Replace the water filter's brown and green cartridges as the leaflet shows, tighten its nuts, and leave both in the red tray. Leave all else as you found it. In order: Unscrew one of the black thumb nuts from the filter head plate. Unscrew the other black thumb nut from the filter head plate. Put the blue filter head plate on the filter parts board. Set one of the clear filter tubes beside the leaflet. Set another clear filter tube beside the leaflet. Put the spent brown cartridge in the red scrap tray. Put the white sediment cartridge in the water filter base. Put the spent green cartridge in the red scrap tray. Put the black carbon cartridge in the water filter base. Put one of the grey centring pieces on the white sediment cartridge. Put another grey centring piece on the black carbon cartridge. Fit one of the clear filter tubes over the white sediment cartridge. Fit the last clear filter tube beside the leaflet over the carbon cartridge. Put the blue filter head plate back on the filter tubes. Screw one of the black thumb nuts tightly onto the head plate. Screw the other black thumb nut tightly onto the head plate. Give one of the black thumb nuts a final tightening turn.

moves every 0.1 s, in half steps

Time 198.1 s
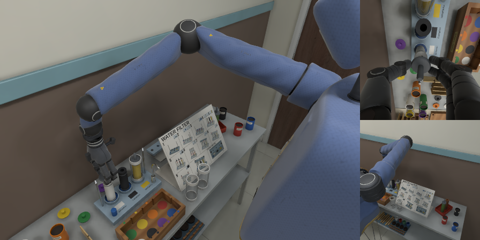C535 R424693422501600500576500435040t500469676i515530677m485531678e511562469

hold
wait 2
R503500500
R504502501
R506504502
R506504502
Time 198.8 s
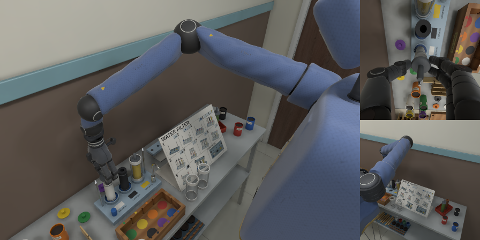C535 R424694422501600500576500435040t500469676i515530677m485531678e512563469

R506504502
R504504501
R504506501
R503508500
R501508498
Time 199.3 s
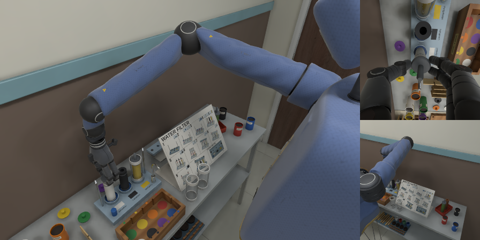C535 R425697423501600500576500435040t500469676i515530677m485531678e512564470

R500508497
R501508498
R501508498
R501506498
R502508497
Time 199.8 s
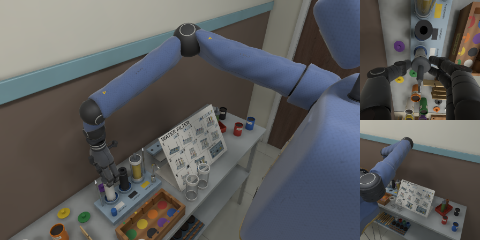C535 R425699423501600500576500435039t500469676i515530677m485532678e511566470

R502510497
R501510498
R501508498
R502496497
hold
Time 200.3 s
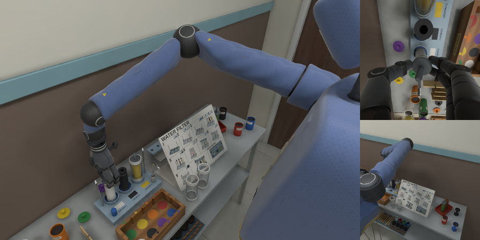C535 R425701423500600500576500435036t500471675i515529677m485530678e511567470

R501494498
hold
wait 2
Rt500504500m500495499
Rt500501500i500499500m500499500
Rt500499500i500501500m500501500
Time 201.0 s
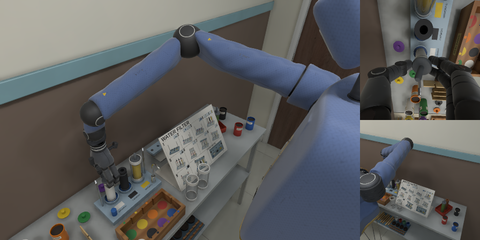C535 R425701423500600500576500435037t500470676i515529677m485530678e511567470

Rt500498499i500503500m500502500
Rt500497500i500504500m500503500
Rt500495500i500505500m500505500
Rt500494501i500505501m500505500
Rt500494501i500505501m500504500
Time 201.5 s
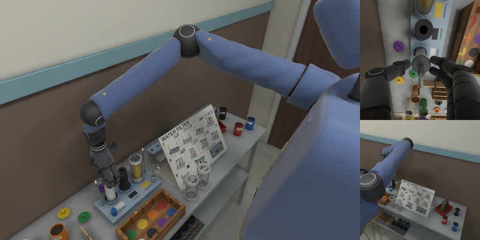C535 R425700423501600500576500435047t500465676i515534677m485535678e511567470

hold
hold
Rm500501500
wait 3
R501494498t500498500i500502500m500502500
R501490498
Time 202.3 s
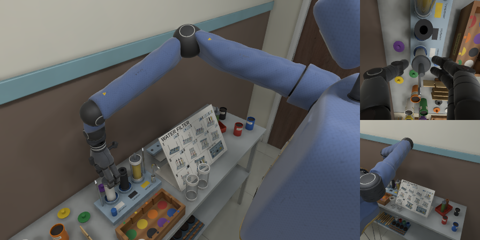C535 R425700423501600500576500435056t500460677i515538678m485539678e511567470

R501486498
R502482497
R501464498
R501444498
R505422503500502500500
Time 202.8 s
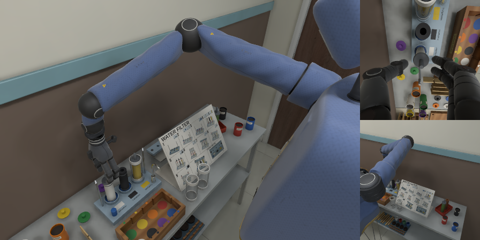C535 R425690423500600500576500435057t500459677i515539678m485539678e513562471

R513408509500506500500
R527404527500510500500e536442528
R543416540500516500500t500501500e546448543
R555438557498522499500m500499500e554464558
R567458568500526497500
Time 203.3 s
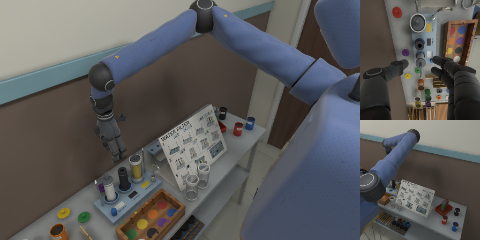C535 R436669434499600500566501425057t500460677i515539678m485539678e525547481

R571474573500530497500
R573486574500530497500
R575492573501530498500
R575490571500530500500e571498566
R572490571500530500500e573498562
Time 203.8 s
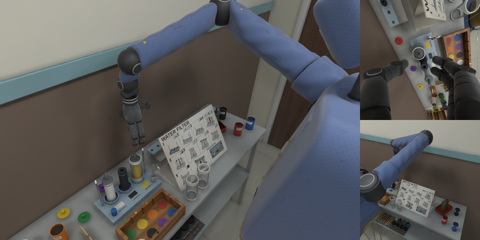C535 R456666455499600500542501409056t500460677i515539678m485539678e545545502

R574490572500530497500e573502560
R574490572500530497500e575504556
R573490574501530498500e579504554
R574490572501528498500e579508551
R572490571501528498500e581504548
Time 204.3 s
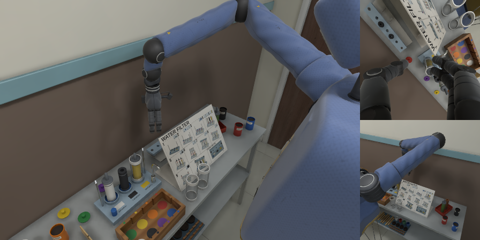C535 R476664476499600500515500401056t500460677i515539678m485539678e567545518

R572490571500530497500e581500541
R574490572500530497500e582474526
R574490572501530498500e584472523
R572486571501530498500e586490527
R572488571501530498500e588508531
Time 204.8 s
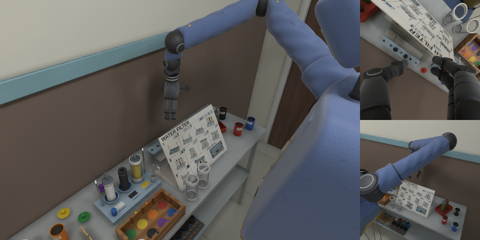C535 R496661496500600500486500401056t500460677i515539678m485539678e591541527

R573490574500528500500e592510529
R573490574500528500500e589510524
R574490572501530498500e585512522
R573490569501530498500e583514518
R572488571501530498500e583514515
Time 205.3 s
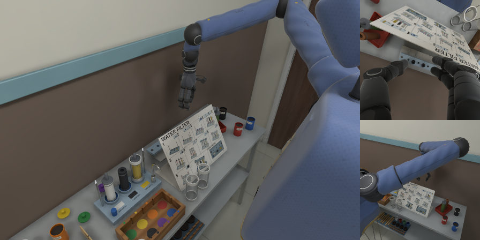C535 R516660517499600500459499409056t500460677i515539678m485539678e617543533

R572488571501530498500e582516512
R574488572501530498500e580516508
R574490572501530498500e579520507
R574490572501530498500e575518505
R572488571501530498500e572518502
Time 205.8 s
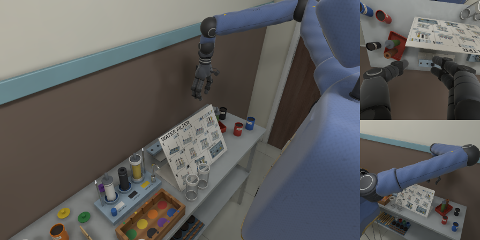C535 R537657538499600499435499424056t500460677i515539678m485539678e640547535

R572488571501530498500e569520500
R572490571501528498500e566520498
R572494571503528500500e561522497
R570510570503528500500e554530500
R565530564501528498500e546532501
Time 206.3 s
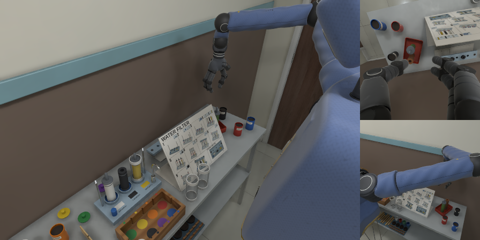C535 R554657556499600499418499442056t500460677i515539678m485539678e659553534

R553556550501522498500
R539578535501514498500
R520592520503508500500
R508594506503504500500
R502582497
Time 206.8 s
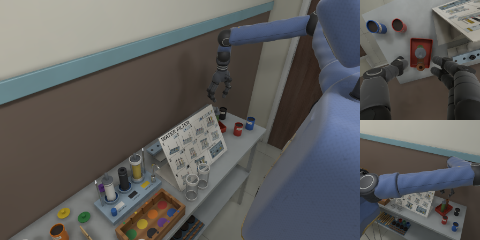C535 R563681566501600499412500453056t500460677i515539678m485539678e663564537

R499566494
R501544496
R501524496
R501508496
hold
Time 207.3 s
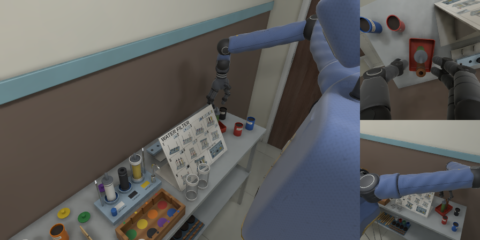C535 R563691565500600500412500453056t500460677i515539678m485539678e662569538

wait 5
R498496496
hold
hold
R501496496
hold
R501500496
